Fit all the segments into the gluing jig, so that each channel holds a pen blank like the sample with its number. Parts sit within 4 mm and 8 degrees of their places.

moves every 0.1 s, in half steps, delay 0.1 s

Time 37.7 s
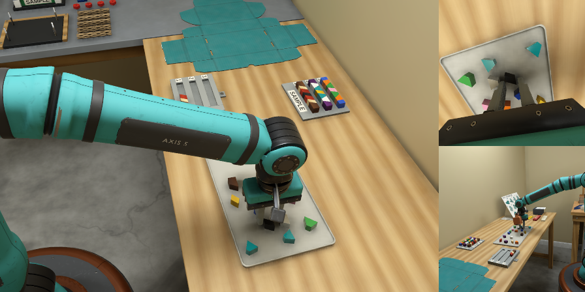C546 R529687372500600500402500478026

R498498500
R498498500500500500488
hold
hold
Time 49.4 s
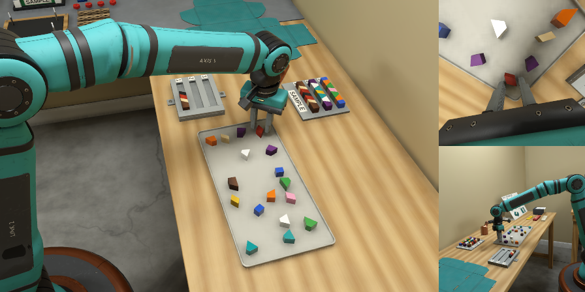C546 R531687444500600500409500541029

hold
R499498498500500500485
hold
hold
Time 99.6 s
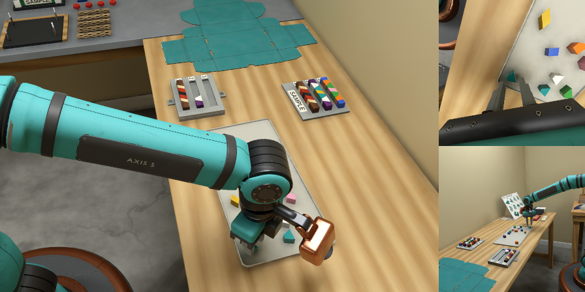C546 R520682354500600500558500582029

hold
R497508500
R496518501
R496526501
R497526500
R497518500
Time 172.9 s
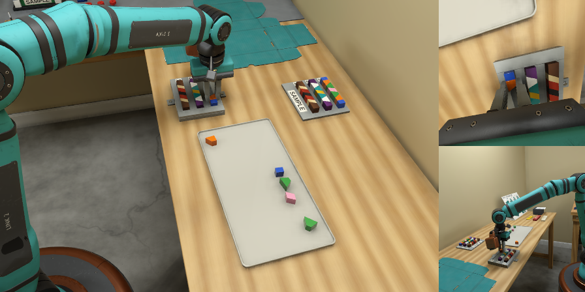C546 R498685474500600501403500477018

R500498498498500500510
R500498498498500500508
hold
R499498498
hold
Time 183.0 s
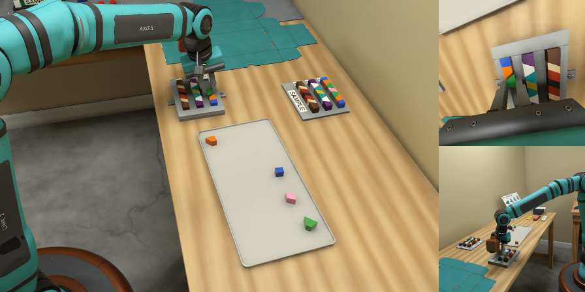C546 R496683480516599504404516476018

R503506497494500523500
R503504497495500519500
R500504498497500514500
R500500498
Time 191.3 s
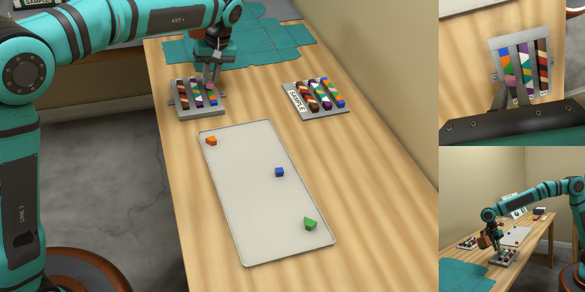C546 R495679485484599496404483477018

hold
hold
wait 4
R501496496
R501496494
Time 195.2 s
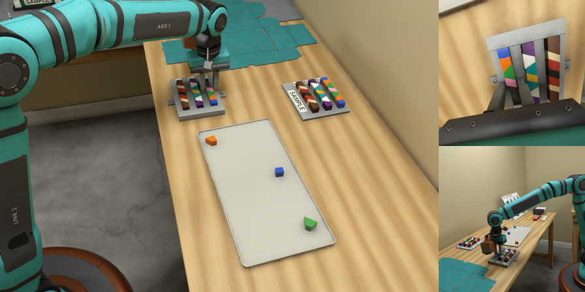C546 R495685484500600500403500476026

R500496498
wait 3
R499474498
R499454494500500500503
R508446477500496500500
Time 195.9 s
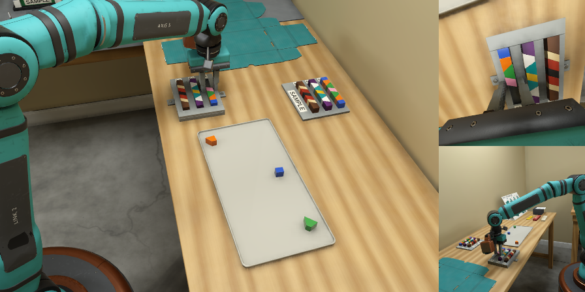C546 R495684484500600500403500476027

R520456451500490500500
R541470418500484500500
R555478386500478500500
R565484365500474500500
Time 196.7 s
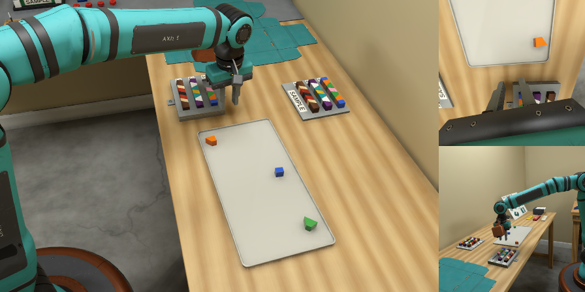C546 R510675453499600501410500456029

R572496350498470499500
R573498351498470499500
R572500351498470499500
R570502351498470499500
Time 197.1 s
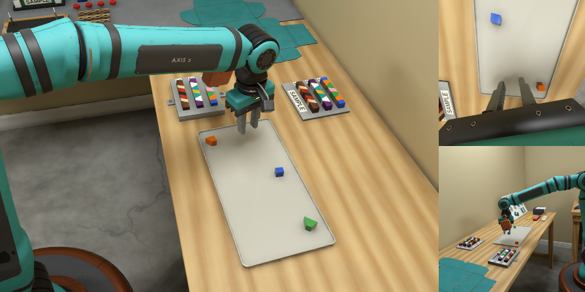C546 R524675426499600501421500439029

R570504350498470499500
R571506351498470499500
R572506351499470499500
R572508352499470499500
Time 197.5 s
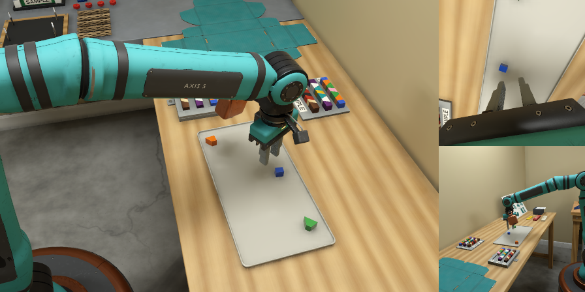C546 R534676405500600501431500428029

R572510353499472499500
R566514361499472498500
R560518375497476500500
R547520400497480500500
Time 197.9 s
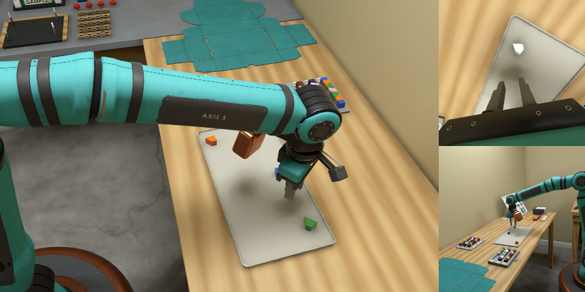C546 R546678379500600501445501417029

R535520429497486499500
R520516460
hold
hold
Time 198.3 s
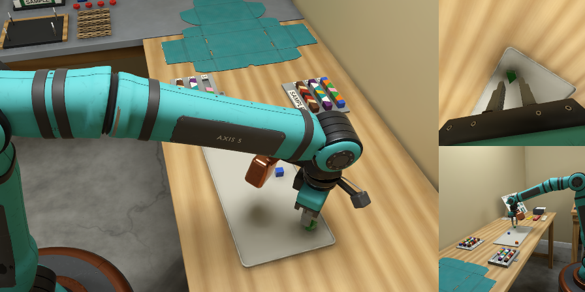C546 R551681370499600500450500413029

hold
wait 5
R495496503
hold
hold
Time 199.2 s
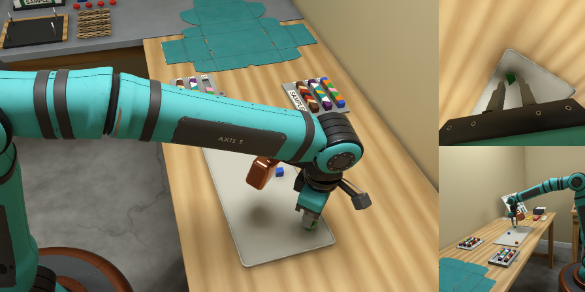C546 R551682370500600500450500413029

hold
hold
R498508501
R498518501500498500500
R496526500
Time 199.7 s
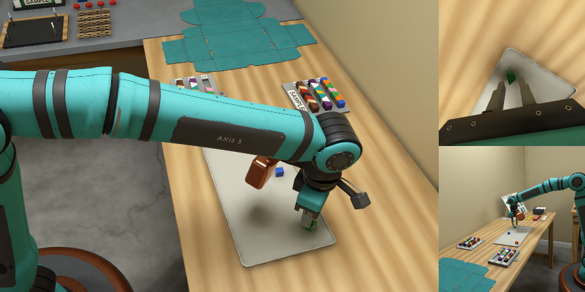C546 R551683370500600500450500413029

R497526499
R497518499
R498512501
hold
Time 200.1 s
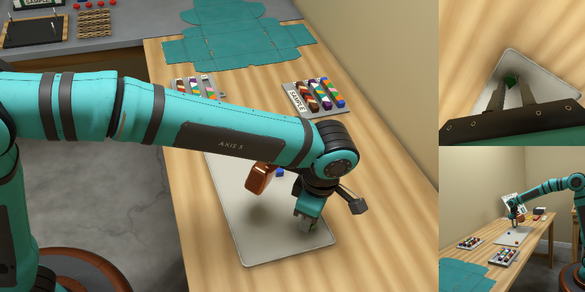C546 R551687370499600500451500413029

hold
hold
R497496499500500500485
hold
hold
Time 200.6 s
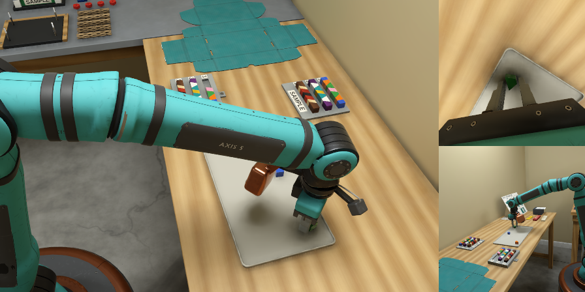C546 R551687371499600500451500413019

hold
hold
R498498501499500498495
hold
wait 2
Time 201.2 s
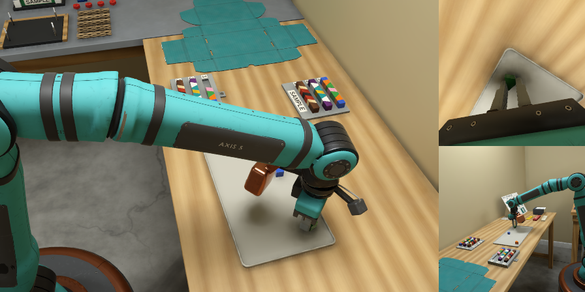C546 R551687370500600500451500413018

R497468499
R496442505
R487432521500504500500
R474446547498510501500
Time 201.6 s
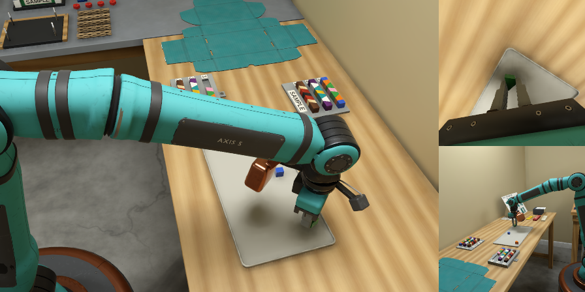C546 R551682371500600500451500413018

R458466584497518502500
R443476615497522502500
R431482638498526504500
R426482647498528504500
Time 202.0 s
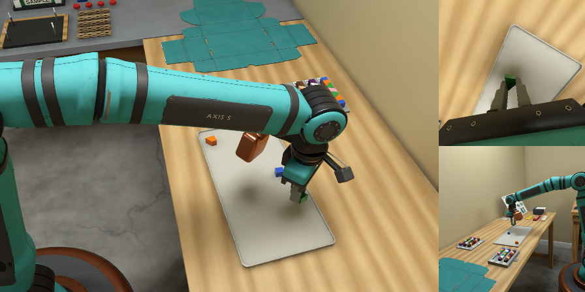C546 R544676384499600498442497418018

R425486652496530505500
R424488652497530505500
R424490654497530505500
R423492654497530506500
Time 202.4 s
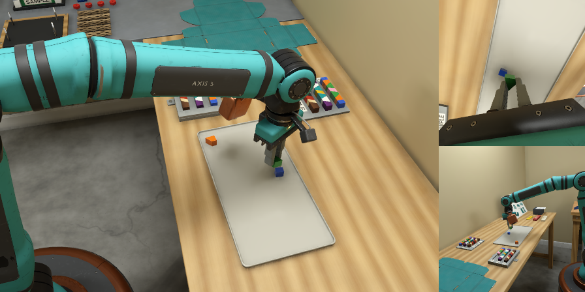C546 R531674412496600495428494431018

R424494654497530506500
R424498655498530506500
R424498654498530506500
R423500654498530506500
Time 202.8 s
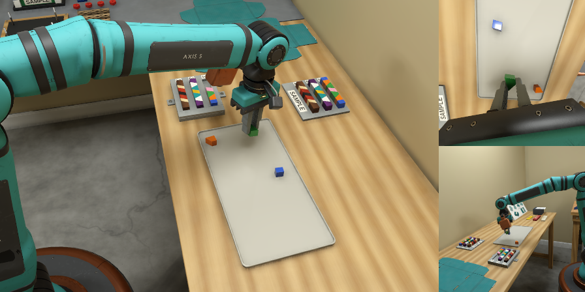C546 R521674434492600494419490442018

R423502653498532506500
R424506653499530506500
R424506652499530506500
R426510653499530506500
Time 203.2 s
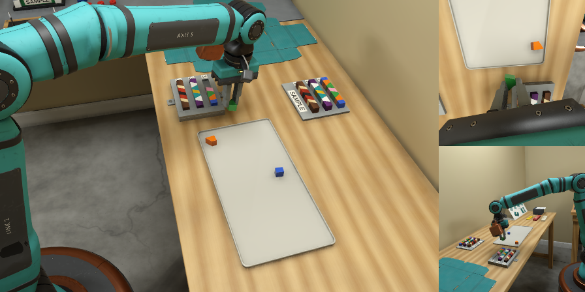C546 R508674459488599494410487457018

R428510645499530506500
R435514631500526504500
R449516603501520504500
R465520573501514502500
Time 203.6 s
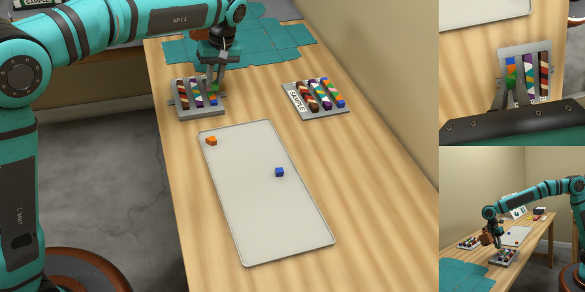C546 R496677484485599495405484474018

R481514540501508502500
R491508518
hold
hold
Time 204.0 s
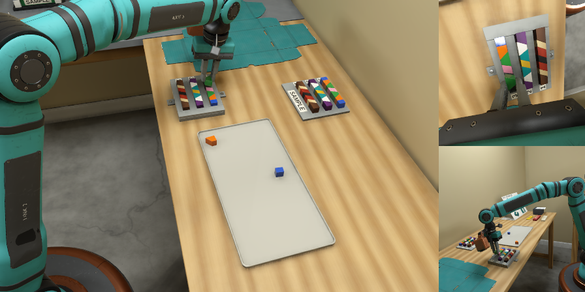C546 R494679489483598495404483477018

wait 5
R501498494
hold
hold
hold
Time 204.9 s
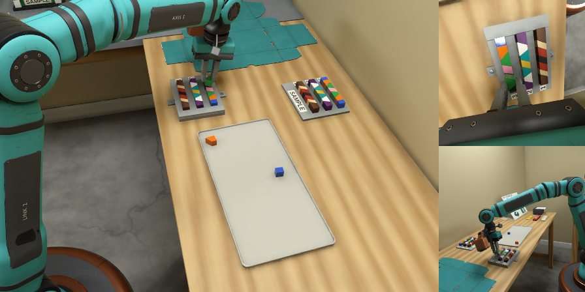C546 R494679489483598496404483477018

hold
R500498498
R500502498500502500500
R500508498
R499510498
R499512498
R499512498
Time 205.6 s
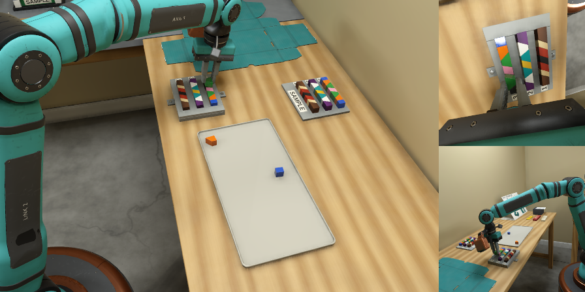C546 R494681489483598496404483478018

R500510498
R502508499
R502504499503500497500
R500504498504500491500
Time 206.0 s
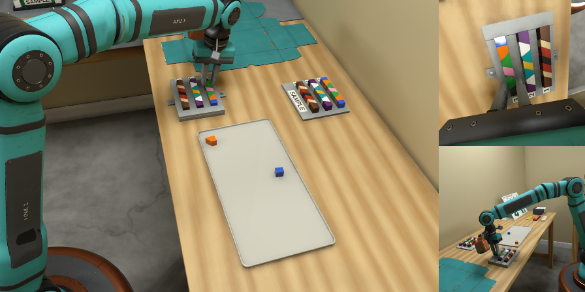C546 R494683489483598496404483478018

R499504496506500483500
R499506496505500477500
R497506495506500477500
R499506496505500481500
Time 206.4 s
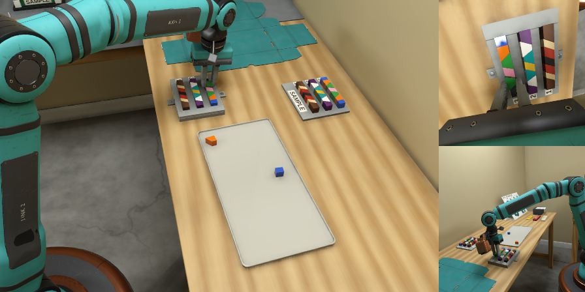C546 R494684489492600498403492477018

R499502496503500486500
hold
hold
hold
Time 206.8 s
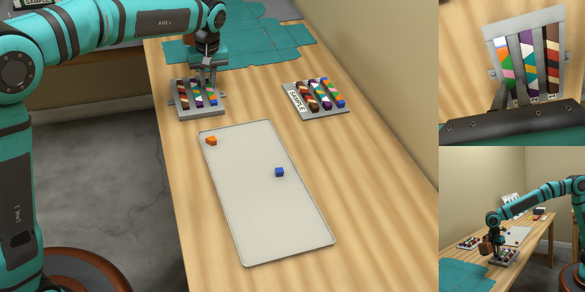C546 R494685488500600500403500477018

R499498498500500500510
R499498498500500500508
hold
hold
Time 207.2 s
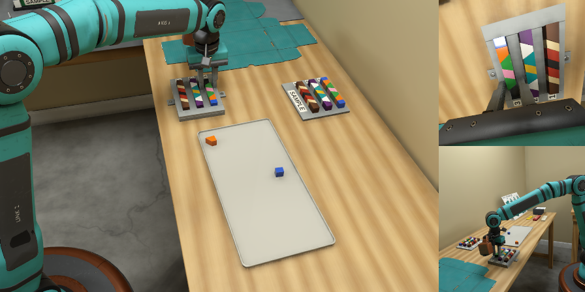C546 R494685488500600500403500477026

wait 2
R500474498
R499452494500502500503
R501442478500516500500
R503448451500534500500
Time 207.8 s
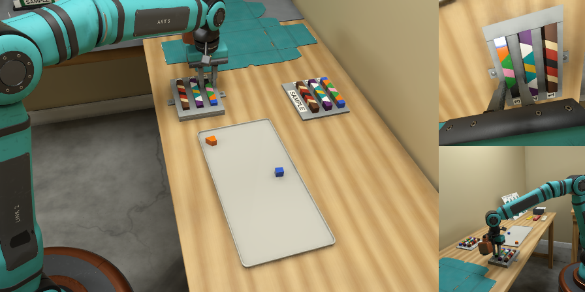C546 R494681488500600500403500478029

R508464416500560500500
R512476385500582500500
R514486365500600500500
R513494355500608500500
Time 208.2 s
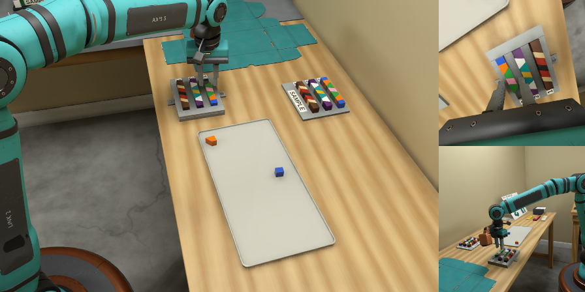C546 R495676478500600500400500505029

R514500351500610500500
R514506350499608498500
R513512358499602498500
R512518372499592498500
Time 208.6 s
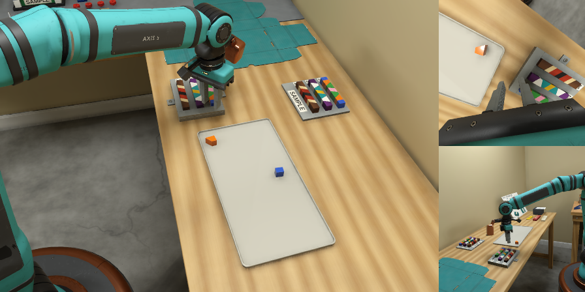C546 R498676454499600501421499561029

R509526401499574499500
R506530428498552499500
R502524460498530499500
R501512480
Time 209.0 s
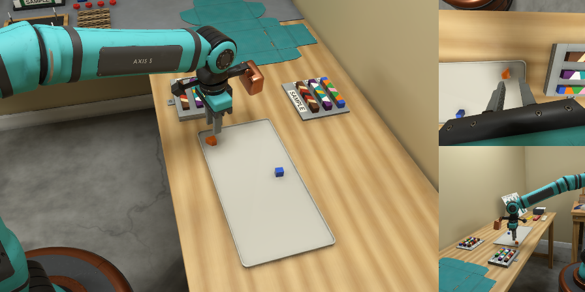C546 R499680435500600501459499591029

hold
hold
hold
hold
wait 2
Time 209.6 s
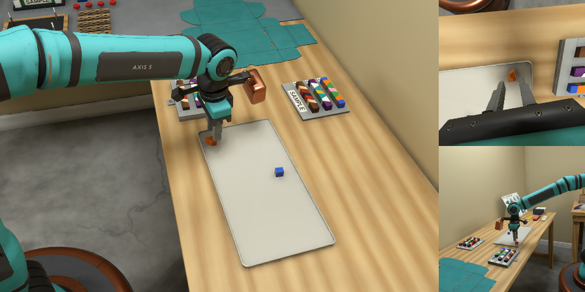C546 R500681434500600500462500592029

hold
R497498501
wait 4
R500510500
R500520500
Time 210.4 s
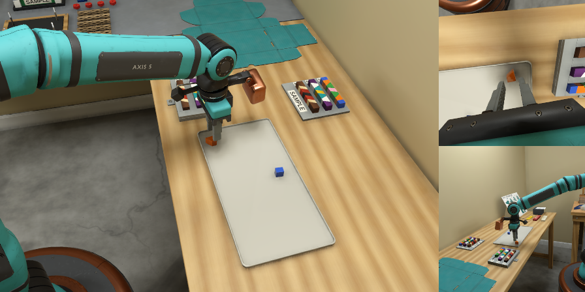C546 R499681434500600500462500592029

R500528500
R498526499
R498518499500498500500
R498512499
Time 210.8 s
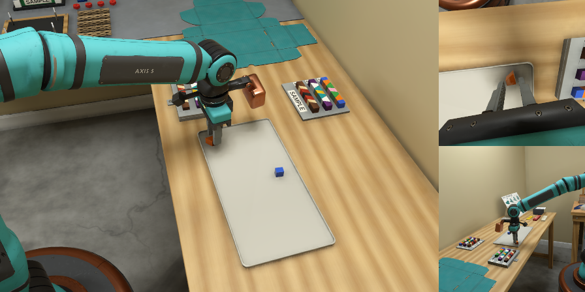C546 R499686434500600500462500592029

hold
hold
hold
R499498497500500500485
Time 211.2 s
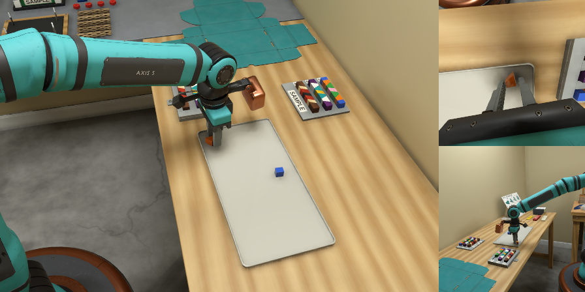C546 R499687434500600500461500592029

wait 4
R498498499500500500495
hold
hold
R498468499
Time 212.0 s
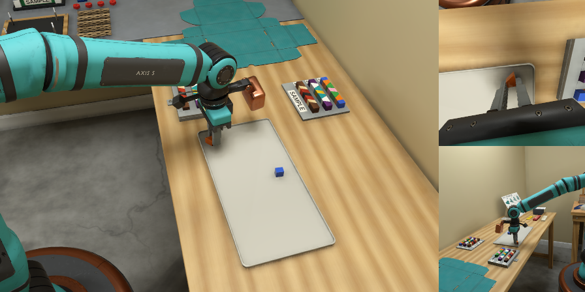C546 R499687434500600500461500592018

R498442504500498500500
R495428522498486499500
R493438547497466497500
R488456587493440495500
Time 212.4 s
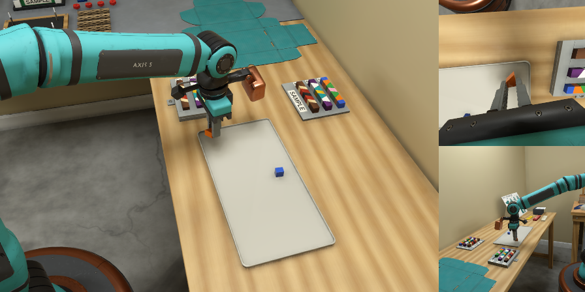C546 R499679436500600499458501591018

R485470620492418494500
R482480644493402493500
R480488656492394491500
R479494659495390489500
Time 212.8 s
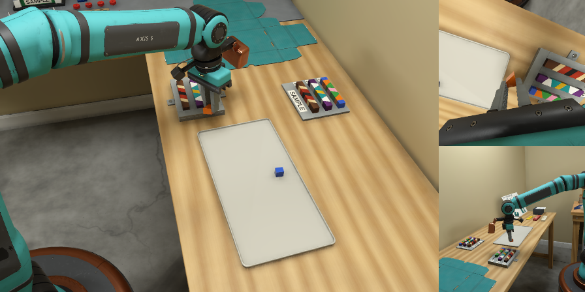C546 R497674458506600495418507556018

R480498662497390488500
R480506654498396487500
R483512641501406489500
R487522609503426492500
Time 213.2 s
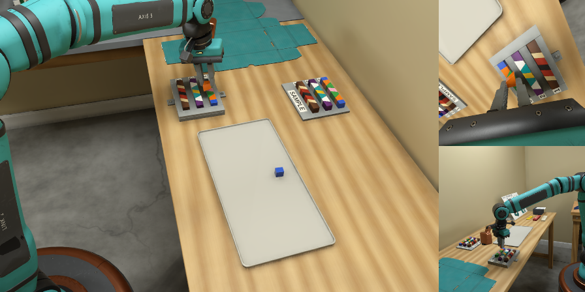C546 R494675481514599498401514507018

R490528578502448494500
R496524542502470496500
hold
hold
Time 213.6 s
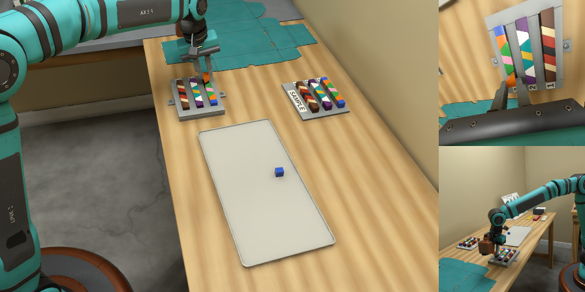C546 R493679494517598503404517478018

hold
hold
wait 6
R501470496
R502444492
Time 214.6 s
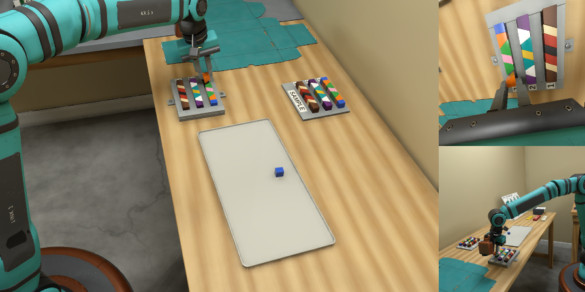C546 R493679494517598504404518477018

R506434475496500501500
R512446449491502502500
R525468413483502504500
R535484381478502505500
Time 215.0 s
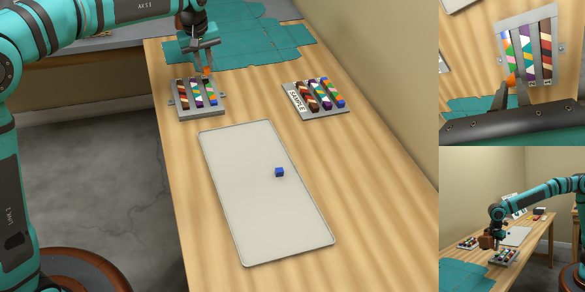C546 R494670490517599501404516477018

R543496358472502506500
R543504348470502507500
R545510344468502507500
R545516344468504507500
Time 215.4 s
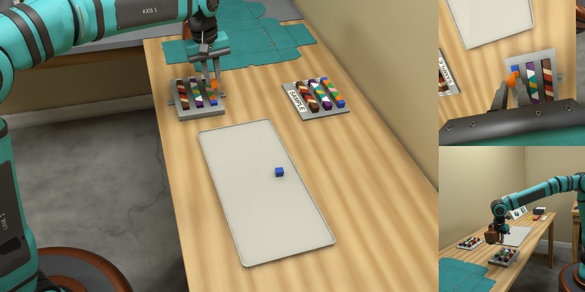C546 R500670471514598489404511476018

R542520353470504506500
R537524367473502505500
R528530395479502502500
R520534424484500501500
